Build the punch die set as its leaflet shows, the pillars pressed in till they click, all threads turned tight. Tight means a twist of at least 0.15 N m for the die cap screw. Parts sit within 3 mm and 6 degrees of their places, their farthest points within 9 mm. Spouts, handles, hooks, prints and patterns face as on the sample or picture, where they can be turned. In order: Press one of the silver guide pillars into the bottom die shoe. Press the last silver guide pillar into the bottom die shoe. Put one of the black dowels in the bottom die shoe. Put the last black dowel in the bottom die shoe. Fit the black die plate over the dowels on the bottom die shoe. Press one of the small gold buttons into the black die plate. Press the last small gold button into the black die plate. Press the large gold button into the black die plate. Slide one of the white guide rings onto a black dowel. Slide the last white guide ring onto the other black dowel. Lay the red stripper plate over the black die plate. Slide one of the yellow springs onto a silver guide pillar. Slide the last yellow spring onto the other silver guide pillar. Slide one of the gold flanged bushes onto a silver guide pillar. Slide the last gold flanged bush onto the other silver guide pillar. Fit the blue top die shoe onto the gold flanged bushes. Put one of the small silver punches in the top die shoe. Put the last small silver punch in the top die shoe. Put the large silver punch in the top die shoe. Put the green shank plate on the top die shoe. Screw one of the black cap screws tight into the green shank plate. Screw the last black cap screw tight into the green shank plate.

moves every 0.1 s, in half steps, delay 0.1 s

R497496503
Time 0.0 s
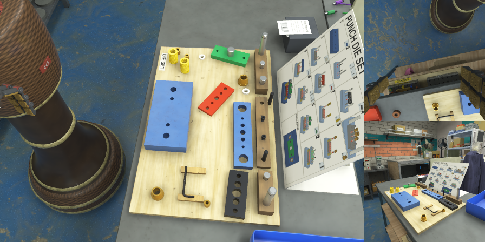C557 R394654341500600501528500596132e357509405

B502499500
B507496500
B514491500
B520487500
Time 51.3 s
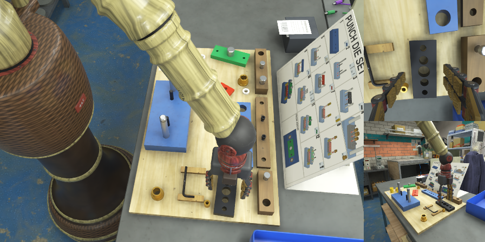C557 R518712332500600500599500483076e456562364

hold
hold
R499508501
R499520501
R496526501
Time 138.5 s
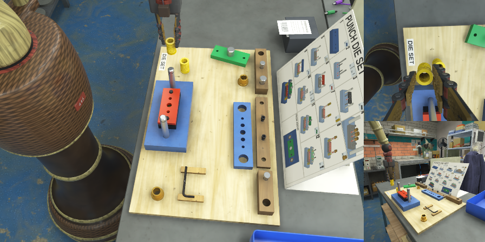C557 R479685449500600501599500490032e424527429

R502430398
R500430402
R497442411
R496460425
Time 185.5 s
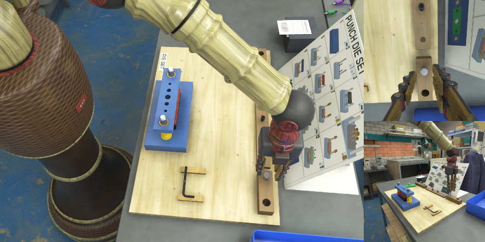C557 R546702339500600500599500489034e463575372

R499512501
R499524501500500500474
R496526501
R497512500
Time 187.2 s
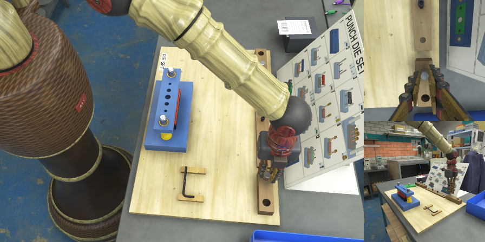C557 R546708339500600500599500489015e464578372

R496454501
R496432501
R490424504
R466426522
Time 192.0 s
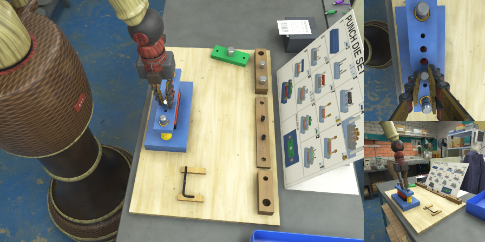C557 R476691393506600501599494489015e424529400

R496506498
R496502498500500500513
R496500498
hold
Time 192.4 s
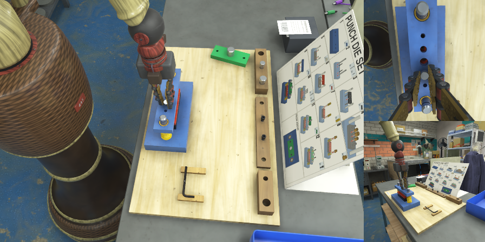C557 R476691393505600501599495489015e424529400

hold
hold
hold
hold
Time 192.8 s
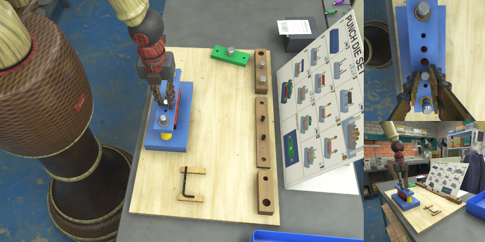C557 R476691393505600501599495489027e424529400

hold
hold
hold
R497480500500500506500
R503462503498500510500
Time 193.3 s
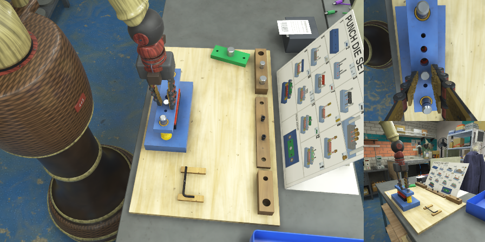C557 R476691393505600501599495489028e424528400

R529456517497500508500
R556464535498500504506
R581484551
R594506558
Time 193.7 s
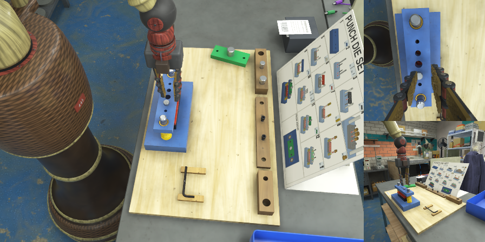C557 R484684398500600499599500489028e427528405

R598516563
R598516563
R595514562
R595514560
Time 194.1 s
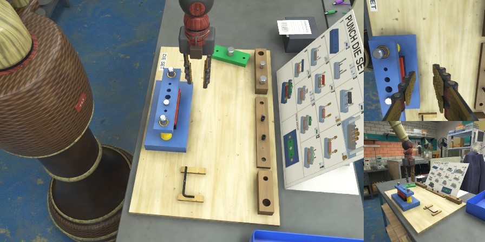C557 R506688411499600499599501489034e441537412

R596514561
R596514561
R598514563
R598514560
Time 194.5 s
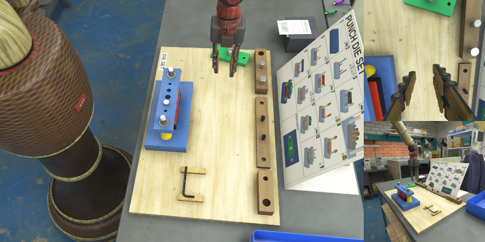C557 R527691425499600499599501489034e453550419

R596514561
R595516560
R588520555
R574524546
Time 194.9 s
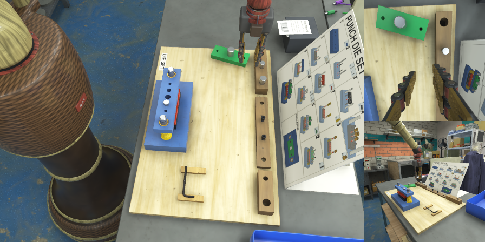C557 R548696438499600499599501489034e465566425

R545526529
R518526511
R503516500
hold
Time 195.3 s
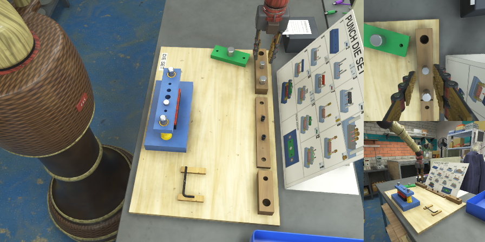C557 R557702444499600499599501489034e469575428

hold
hold
R499512499
R499526499501500499473
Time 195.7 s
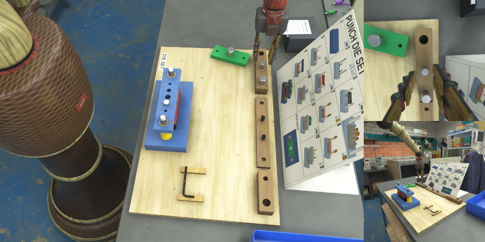C557 R557703443500600500599500490034e469576428

R497526497
R499510496
R497500497
hold
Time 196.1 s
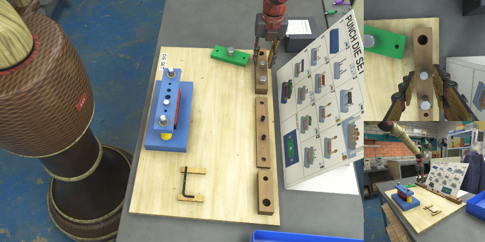C557 R557708443500600500599500490028e470579427

hold
hold
hold
hold
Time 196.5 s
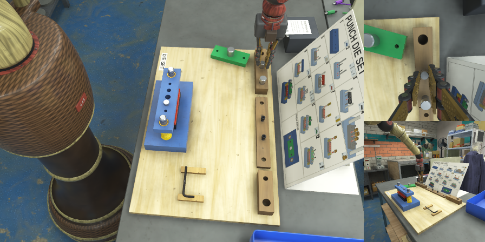C557 R557708443500600500599500490016e470579427

hold
hold
R496494498
hold
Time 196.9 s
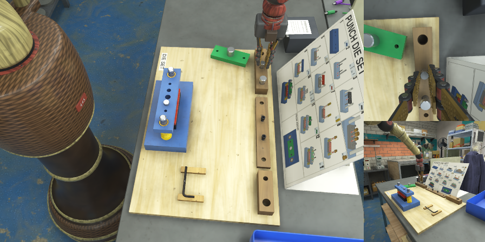C557 R557708443500600500599500490016e470579427

R496494498
hold
hold
R497474500
R496452498
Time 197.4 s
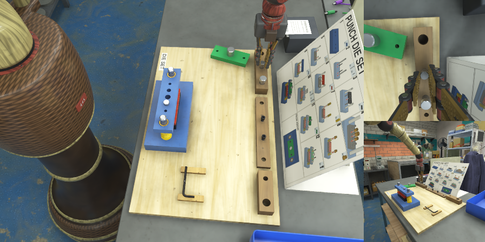C557 R557707443500600500599500489016e469578427

R496432498
R487426495
R463426483
R428436465
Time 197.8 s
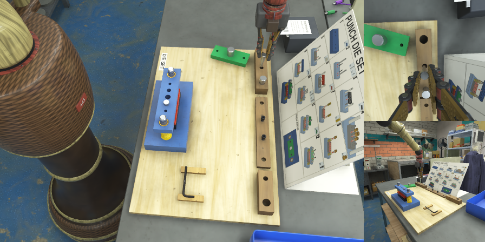C557 R556694443501600500599499490016e465565426

R402452452
R388462445
R384468444
R384470444
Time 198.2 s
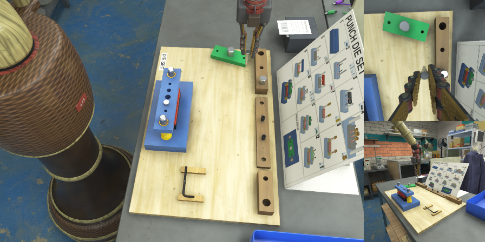C557 R535685433502600501599498489016e451545420

R385472445
R384472446
R384470444
R382470442
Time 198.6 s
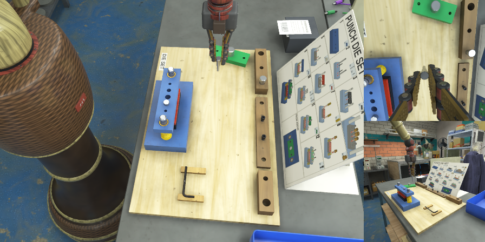C557 R511679422502600501599498489016e435531414

R382470442
R385472445
R399478451
R417490459
